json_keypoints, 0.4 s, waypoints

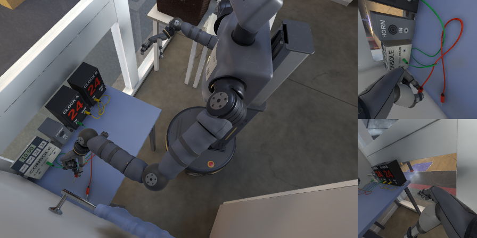R 417 -269 91, 5 81 -58, 100 -7 0, 96, tips 15 -12 123, 21 106 124, 4 106 125, -13 107 122, -28 104 102. L 611 447 88, -10 74 -66, -90 22 39, 1, tips 15 -35 125, 16 -58 126, 6 -44 66, -10 -41 59, -21 -41 53. Base. Camera 232 559 1052, -2 -42 -91, -99 -14 9
{"right": {"points": [410.2, -366.6, 160.1, 358.9, -265.2, 90.6, 474.6, -273.0, 90.6], "thumb": [15.0, -12.0, 123.1], "index": [21.1, 105.6, 124.2], "middle": [4.0, 106.3, 125.3], "ring": [-12.5, 106.7, 121.6], "little": [-28.1, 104.4, 102.2]}, "left": {"points": [623.0, 357.3, 167.6, 601.1, 448.9, 92.4, 620.0, 444.3, 84.3], "thumb": [15.0, -35.2, 124.6], "index": [15.6, -58.5, 126.3], "middle": [6.5, -44.1, 65.7], "ring": [-9.7, -40.8, 58.9], "little": [-21.5, -40.7, 53.3]}, "base": [0.0, 0.0, 0.000]}

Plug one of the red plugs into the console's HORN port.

{"right": {"points": [410.1, -366.8, 160.1, 358.8, -265.3, 90.6, 474.6, -273.1, 90.6], "thumb": [14.9, -12.0, 123.1]}, "left": {"points": [627.1, 326.6, 161.6, 635.7, 425.8, 93.9, 649.4, 415.1, 83.0], "thumb": [16.0, -45.2, 121.6], "index": [17.6, -49.5, 123.3], "middle": [6.4, -44.0, 66.3], "ring": [-9.7, -41.8, 57.9], "little": [-21.2, -40.7, 53.3]}, "base": [0.1, 0.0, 0.000]}
